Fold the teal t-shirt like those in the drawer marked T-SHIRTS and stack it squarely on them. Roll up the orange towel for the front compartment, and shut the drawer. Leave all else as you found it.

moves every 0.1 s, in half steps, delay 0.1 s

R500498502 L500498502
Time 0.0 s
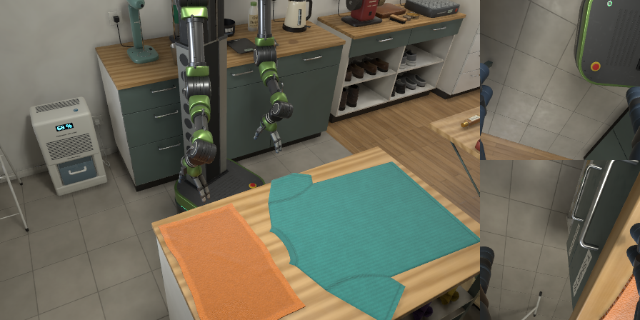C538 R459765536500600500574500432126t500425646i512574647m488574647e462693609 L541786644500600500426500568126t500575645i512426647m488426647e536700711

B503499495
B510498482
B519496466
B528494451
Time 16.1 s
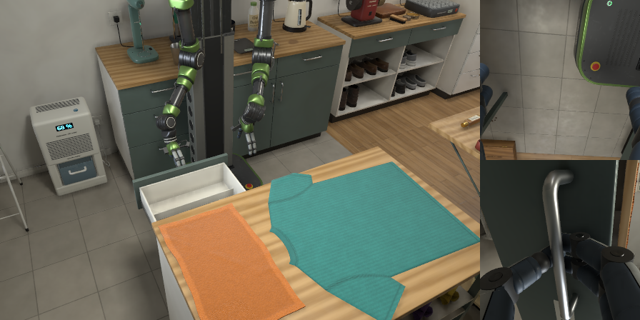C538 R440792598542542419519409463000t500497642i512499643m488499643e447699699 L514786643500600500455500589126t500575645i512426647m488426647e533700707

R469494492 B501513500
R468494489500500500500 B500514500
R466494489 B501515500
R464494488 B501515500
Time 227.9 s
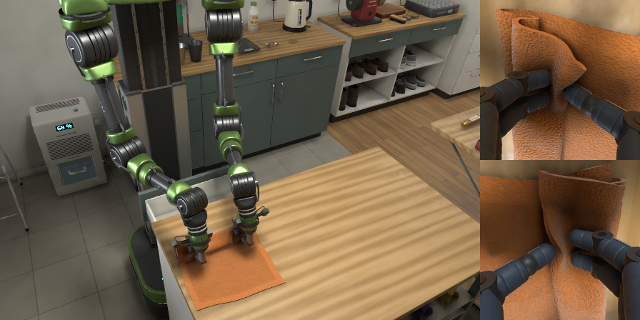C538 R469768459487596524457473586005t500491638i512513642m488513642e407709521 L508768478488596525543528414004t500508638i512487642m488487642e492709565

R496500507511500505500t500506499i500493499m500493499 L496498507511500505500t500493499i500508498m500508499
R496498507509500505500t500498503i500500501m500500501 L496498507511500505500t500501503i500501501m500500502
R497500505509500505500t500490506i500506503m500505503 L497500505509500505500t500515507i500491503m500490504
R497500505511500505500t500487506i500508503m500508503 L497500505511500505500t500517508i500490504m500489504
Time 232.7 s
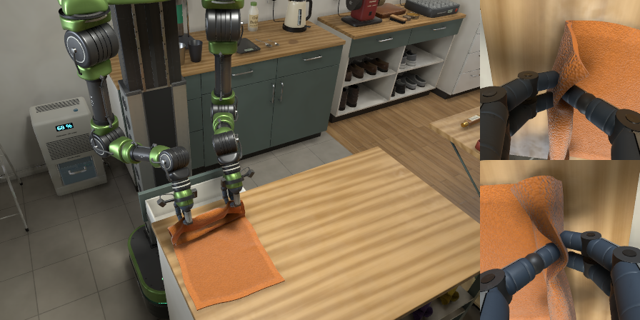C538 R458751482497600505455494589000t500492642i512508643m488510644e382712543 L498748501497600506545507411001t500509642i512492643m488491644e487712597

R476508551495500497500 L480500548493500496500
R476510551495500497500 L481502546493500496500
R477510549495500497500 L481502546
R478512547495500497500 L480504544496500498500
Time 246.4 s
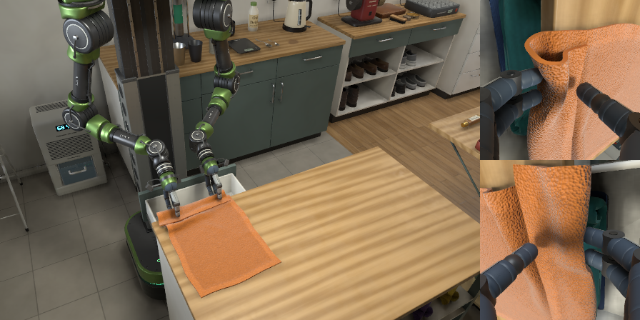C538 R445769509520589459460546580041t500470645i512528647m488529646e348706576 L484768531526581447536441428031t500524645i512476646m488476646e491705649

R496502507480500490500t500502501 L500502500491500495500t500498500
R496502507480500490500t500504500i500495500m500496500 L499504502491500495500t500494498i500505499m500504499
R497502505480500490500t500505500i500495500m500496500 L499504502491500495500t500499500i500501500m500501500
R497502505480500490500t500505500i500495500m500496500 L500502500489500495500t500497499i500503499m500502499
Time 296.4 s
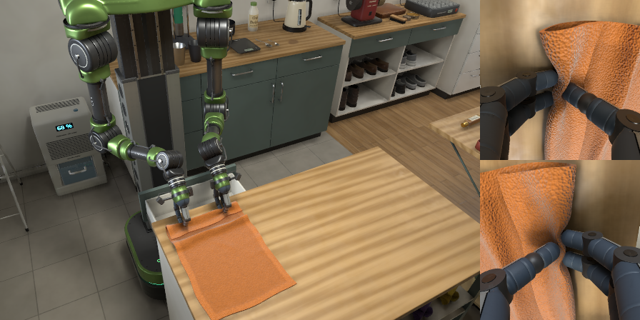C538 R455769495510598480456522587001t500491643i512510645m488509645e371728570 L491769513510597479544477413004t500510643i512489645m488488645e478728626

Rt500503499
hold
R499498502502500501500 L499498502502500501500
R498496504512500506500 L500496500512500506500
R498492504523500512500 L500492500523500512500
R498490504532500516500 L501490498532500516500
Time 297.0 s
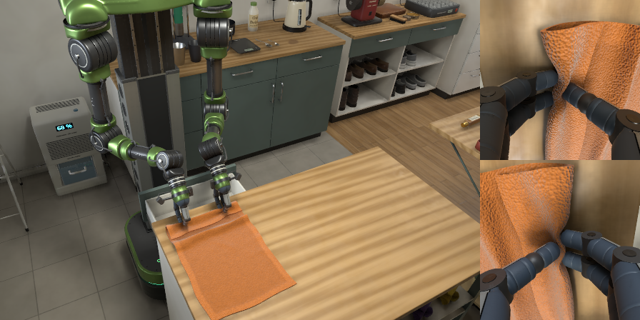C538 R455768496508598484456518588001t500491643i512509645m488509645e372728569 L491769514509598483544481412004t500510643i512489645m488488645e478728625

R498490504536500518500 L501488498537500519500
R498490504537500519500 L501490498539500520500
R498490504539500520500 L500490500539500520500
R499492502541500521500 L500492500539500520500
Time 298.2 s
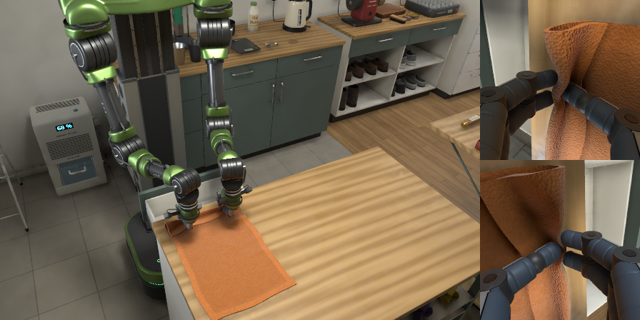C538 R455766497475583550463444574000t500492643i512509645m488509645e400724544 L491766514475583549537555425003t500509643i512489645m488488646e483724585

R502502496541500521500 L503500495542500519500t500497499i500504499m500506498
R503502495541500521500 L503502495542500519500i500505498
R503502495537500519500 L503502495537500519500t500497499
R502500496527500514500 L501500498527500514500
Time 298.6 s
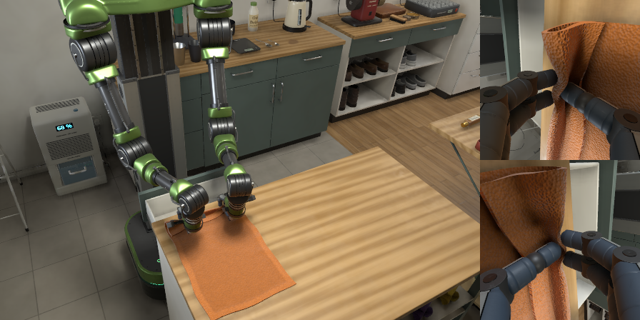C538 R455766496466565568471424558000t500492643i512509645m488509645e409719534 L491767513466565568529576442003t500509643i512490646m488488646e486718572

hold
hold
hold
L499498502
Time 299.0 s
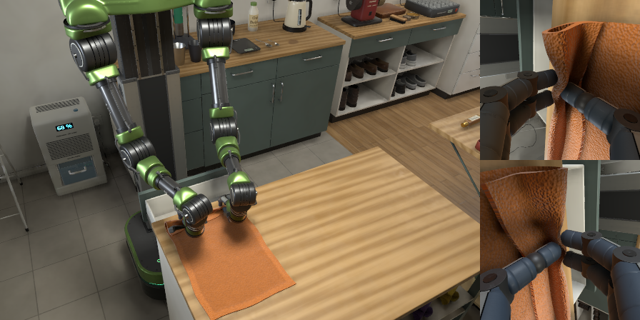C538 R455766496463557573475418551000t500492643i512509645m488509645e413715528 L491766513463558573526582449002t500509643i512490646m488488646e488714566

hold
R502498496 L502500496
R505496489 L505498491502500501500
R508496484502500501500 L506496488
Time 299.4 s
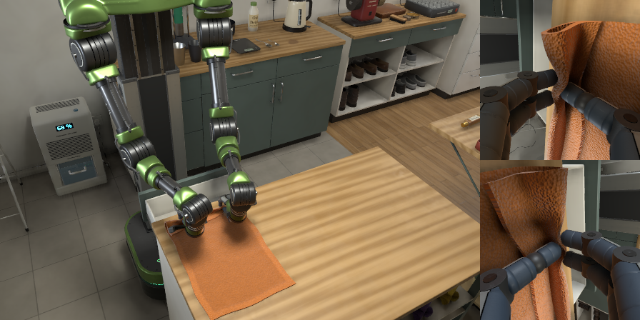C538 R455766496463557573475418551000t500492643i512509645m488509645e413715528 L491766513463558573526582448002t500509643i512490646m488488646e488714566

R507494481 L506494488
R507496481 L506494488502500501500
R507496486502500501500m500497499 L505494489
R506496488495500497500 L505496491495500497500
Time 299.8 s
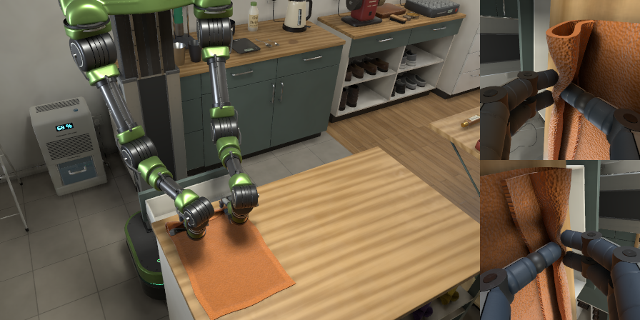C538 R457766493462556574475417550000t500492643i512509645m488509645e415712525 L493766510463556574525583450002t500509643i512490646m488488646e489712563

R504494493480500490500 L503496495480500490500
R502494496468500484500t500502500 L502494496468500484500
R499492502463500481500i500498500 L499492502463500481500
R499492502461500480500t500501500m500498499 L499492502461500480500t500498499i500503499m500505498
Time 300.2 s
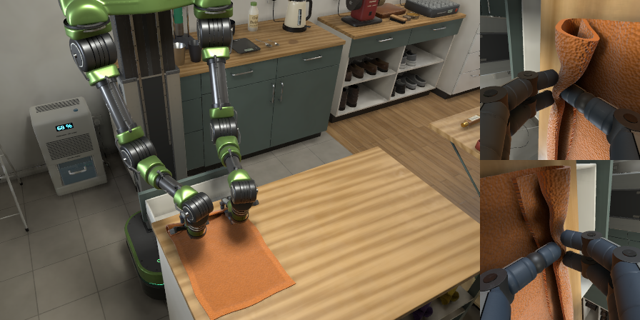C538 R458765491466566567471425559000t500492643i512509645m488509645e414714527 L493766509466566567530575441003t500509643i512490645m488489646e489714565

R499494502461500480500t500498501i500501500m500501500 L499494502461500480500t500501501i500501500m500502500
R500496500459500479500t500494502i500504501m500504501 L500496500459500479500t500505502i500497501m500498501
R499496502459500479500t500493502i500505501m500505501 L499496502458500481500t500505502i500496501m500497501
R499496502461500480500t500493501i500506501m500506501 L499496502462500483500t500507501i500494501m500495500
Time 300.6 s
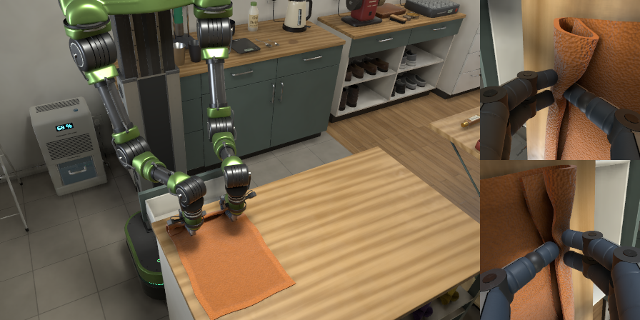C538 R458765490475583550463444574005t500489644i512511646m488511646e407720536 L494765508475583549538555425007t500512645i512489646m488488647e485720577

R499496502466500483500 L499496502466500483500t500504501
R500498500470500485500t500496500i500504500m500504500 L500498500468500484500t500504500i500496500m500496500
R501500498470500485500i500502500 L500500500470500485500m500498500
R500502500470500485500t500497500i500503500m500503500 L500502500470500485500t500503500i500497500m500497500
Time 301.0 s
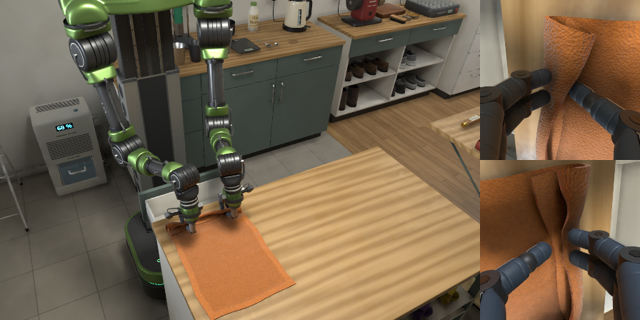C538 R458765490484593532458464584016t500483645i512516646m488516646e400724545 L494765508484594531542535416017t500518646i512483647m488483647e482724587

R500504500472500485500 L500502500472500485500m500498500
R499504502472500485500t500497500i500503500m500503500 L500504500472500485500t500503500i500497500m500497500
R500506500472500485500 L500504500472500485500
R500504500475498487500m500502500 L500504500475500487500
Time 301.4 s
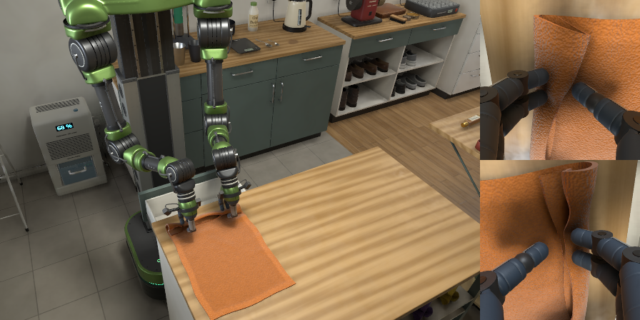C538 R459766489492598516456483588022t500480645i512519646m488519646e393727552 L494766507492599515544517412023t500521646i512481647m488480647e480727597

hold
R499500502493500496500 L499502502
hold
hold
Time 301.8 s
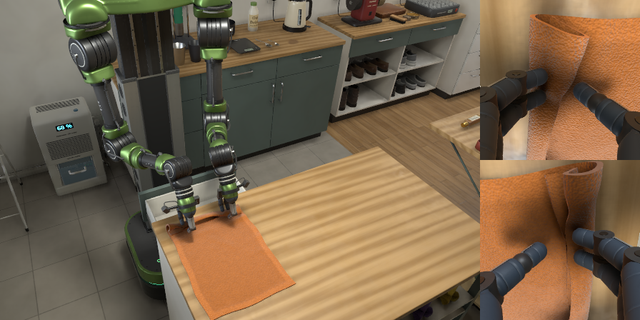C538 R459766489497600507455492589025t500479645i512520646m488520646e389728556 L494766507497600506545507411025t500522645i512480647m488480647e479728603

hold
R499500502512500506500 L500498500511500505500t500501500i500498500m500498500
R499500502525500513500 L500498500521500511500t500502500i500496500m500497500
R500498500536500518500 L502498496528500515500t500502500m500497500
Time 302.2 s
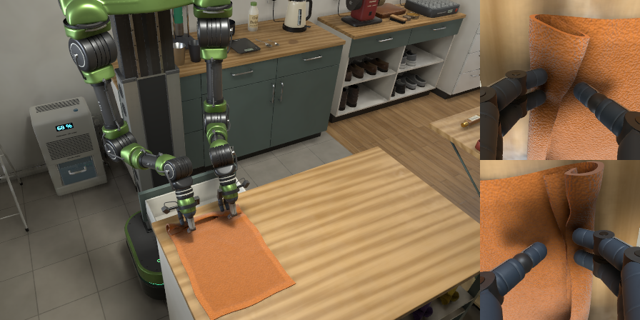C538 R458766489495599510455489589025t500479645i512520646m488520646e389728556 L494766507495599509545510411026t500522645i512479646m488479647e479728602

R501498498539500520500t500499500i500501500 L502498496532500516500t500503500i500496500m500496500
R500498500539500520500 L504498497532500516500i500498500m500498500
R498498504536500518500t500498500i500503500m500502500 L500498500530500515500t500504500i500497500m500497500
R496496507i500502500 L498498504
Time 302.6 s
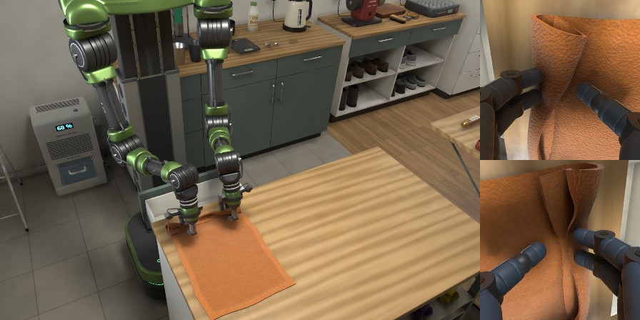C538 R459766489484594531458465584026t500478645i512521646m488520646e398725547 L495766506486595527543530415033t500525646i512475647m488475647e481726592

R495496511505500503500t500497500i500503500m500504500 L497498505505500503500t500504500i500496500m500496500
R493498514493500496500 L495498509493500496500t500503500
R492500516488500494500t500496500i500504500m500504500 L494498512488500494500t500504500i500496500m500496500
R492502516486500493500 L493500514488500494500i500497500m500496500
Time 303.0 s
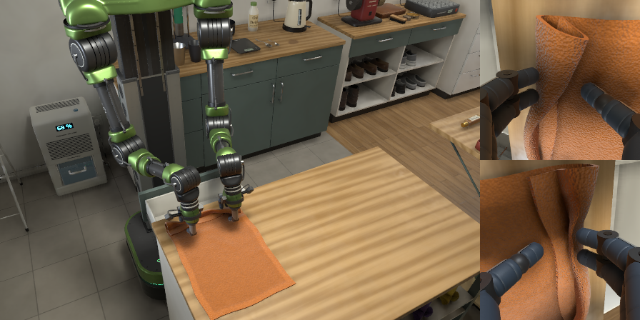C538 R458766491482592535459461582032t500475645i512524646m488524646e400724544 L494766507485594530542534416041t500529646i512472647m488472647e482725588

R493502514486500493500t500496500i500504500m500504500 L495502511488500494500t500504500i500496500m500496500
R494502512486500493500 L495504511488500494500t500504500i500496500m500496500
R495502511486500493500 L495504509488500494500
R495504509480500490500 L495504509482500491500
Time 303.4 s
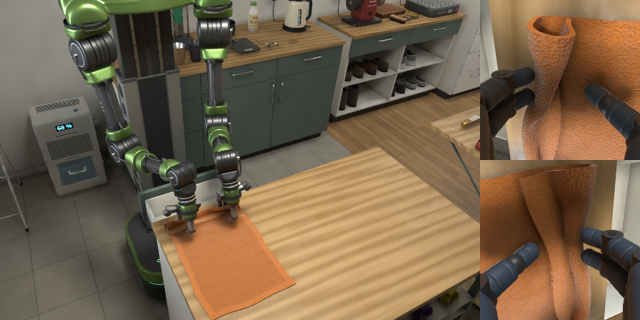C538 R457767493486595528457469585040t500471645i512528646m488528646e396726549 L493767509488597523543526414049t500534646i512467647m488467647e481726594

R495506509473500486500 L496504507477500488500
R495508509468500484500 L495506509473500486500
R495508509466500483500t500501500i500499500m500499500 L496508507472500485500
R496510507464500482500i500499500 L496510507470500485500
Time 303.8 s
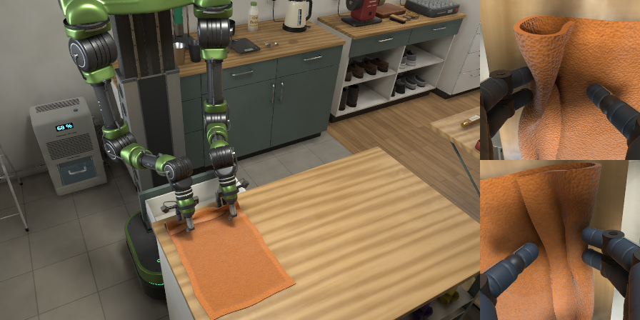C538 R456768493494599513456485588041t500471645i512529646m488529646e389728556 L493768510495599511545512411051t500535646i512466647m488466647e479728602

R497510505466500483500 L497510505472500485500
R498508504475500487500 L498506504478500491500
hold
Ri500501500
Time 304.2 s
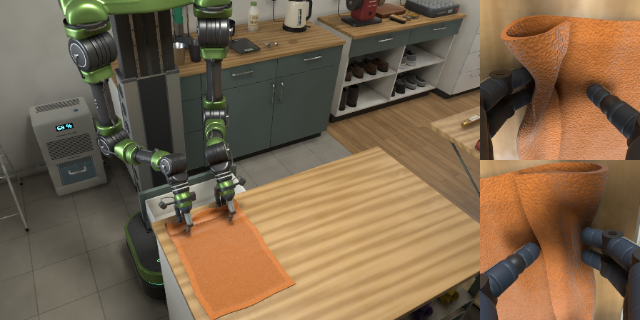C538 R456769494502600496455505589039t500471645i512528646m488528646e380729564 L493769510502600496545496411051t500535646i512466646m488467646e478728612

L500504500
Rm500501500
hold
R499500502502500501500t500499500i500501501m500501501 L499500502503500499500t500499500i500501500m500501500
R499492502505500503500m500502501 L498494504504500500500
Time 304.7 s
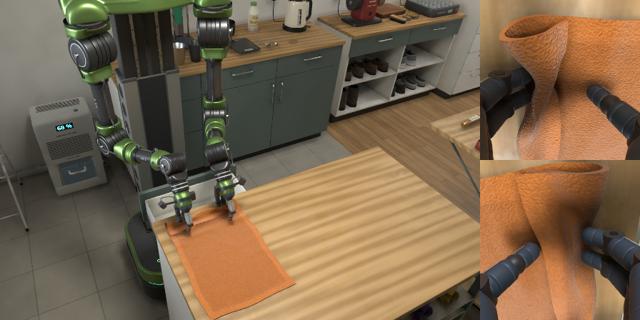C538 R456769494503600495455506589040t500471645i512528646m488528646e379729564 L493769510502600495545494411052t500535646i512466646m488466646e478729613

R499488502509500505500t500498500i500502501m500503501 L496490507t500497500i500502500m500502500
R498486504511500505500 L495488509505500503500t500494499i500504500m500504500
R496486507509500505500t500497500i500503500m500503500 L493488514t500495499
R495490511t500497500 L492492516t500499500i500501500m500501500
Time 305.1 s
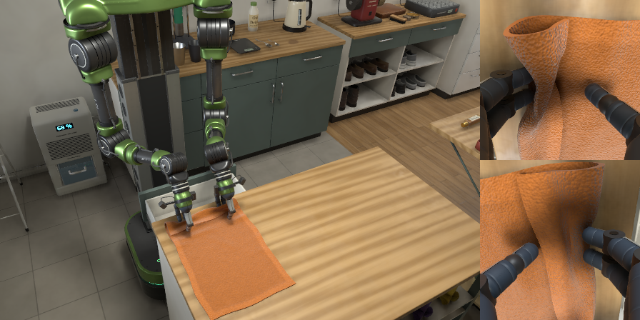C538 R456768494501600499455501589043t500470645i512530647m488530647e381729563 L493768510502600497545497411047t500532645i512468646m488468646e478729613

R493494514t500496500i500504499m500503499 L490496520t500505500i500497500m500497500
R491498518 L488498523t500506501i500496500m500496500
R490498520t500496500i500504500m500503500 L489498526t500506500i500496500m500496500
R489500521 L489498526498500499500m500497500
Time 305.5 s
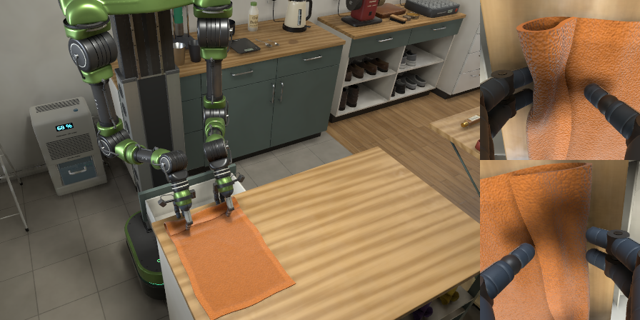C538 R455767496500600501455499589050t500466645i512533646m488533646e381729563 L491767513501600498545498411049t500533645i512467646m488468646e478729615

R490500520498500499500t500496500i500503500m500504500 L488498523t500503500i500497500m500497500
R491500518m500503500 L489500521
R493500514495500497500i500502500 L492500516496500498500
R494502512489500495500 L495502511491500495500
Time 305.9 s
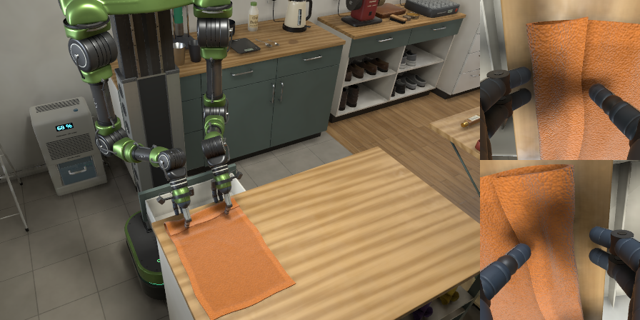C538 R454767499500600501455499589057t500462645i512536646m488536647e378729565 L489767517501600497545497411056t500537645i512464646m488464646e478728619

R495506509484500492500m500501500 L495506509488500494500
R496510507482500491500 L496508507484500492500
R496510507484500492500 L497508505488500494500
L498506504491500495500
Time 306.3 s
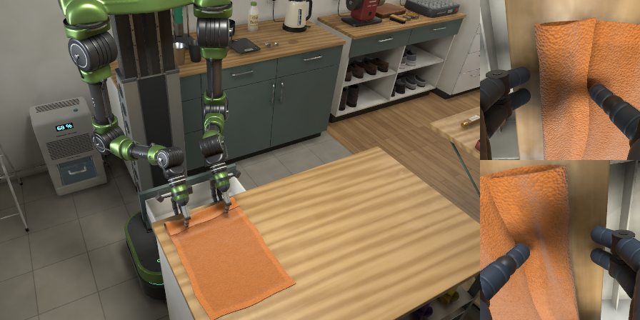C538 R453768500503600493455508589059t500462645i512537647m488537647e373728568 L489768518504600492545491411057t500538645i512464646m488464646e478728624

L499502502
hold
hold
R499496502504500502500t500503500i500497500m500496500 L498496504502500501500t500496500i500504500m500504500
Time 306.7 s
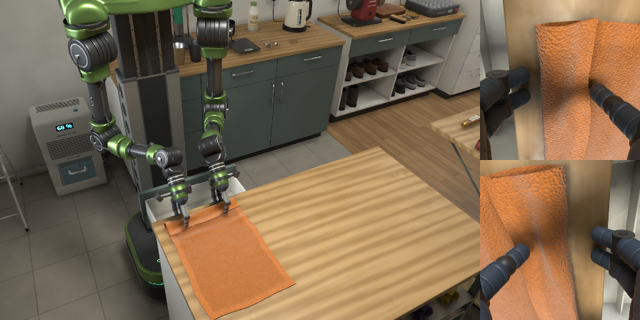C538 R453768500506599489455512589059t500462645i512537647m488538647e371728570 L489769519506599488545486412057t500538645i512464646m488464646e478728626

R499494502507500504500m500498500 L497494505t500497500i500502500m500502500
R499494502511500505500i500497500m500497500 L497492505504500502500t500497500i500503500m500503500
R498496504511500505500t500505500i500495500m500495500 L497494505505500503500t500495500i500505500m500505500
R498496504511500505500t500505500i500495500 L498494504507500504500t500495500
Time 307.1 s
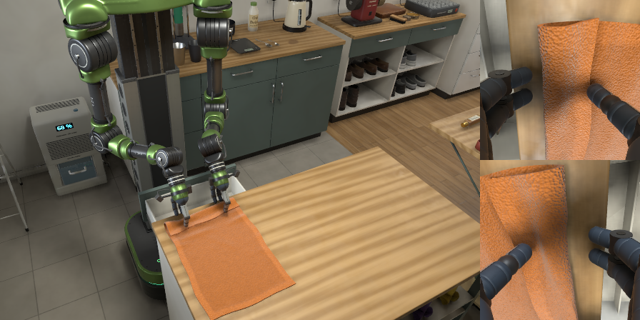C538 R453768501504600492455509589054t500464645i512535647m488535647e373728569 L488768519506599489545488411052t500535645i512466646m488466646e478728626

R498498504509500505500t500508500i500495500m500492500 L499496502511500505500t500495500i500505500m500505500
R498498504507500504500t500505500i500495500m500495500 L499498502512500506500t500495500i500505500m500505500
R497498505505500503500t500505500i500495500m500495500 L500500500512500506500t500495500i500505500m500505500
R497498505504500502500t500504500i500495500m500496500 Lt500499500i500501500m500501500
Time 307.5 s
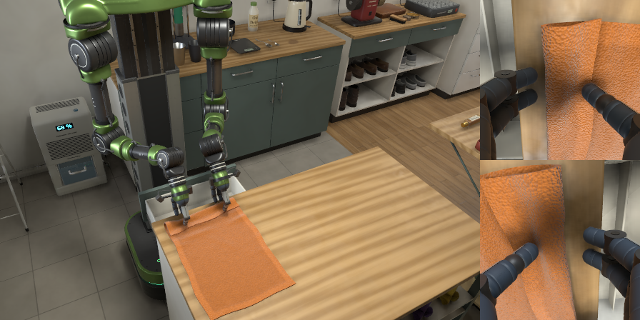C538 R453768501501600498455503589041t500471645i512530647m488528647e375728567 L488768519503600494545494411041t500529646i512471646m488471646e478728623

Ri500498500m500498500 Lt500496499i500503500m500503500
Rt500506499i500496499m500495499 Lt500499500i500502500m500502500
Rt500501500i500498500m500499500 Lt500497500
Rm500499500 Lt500494499i500504499m500504499
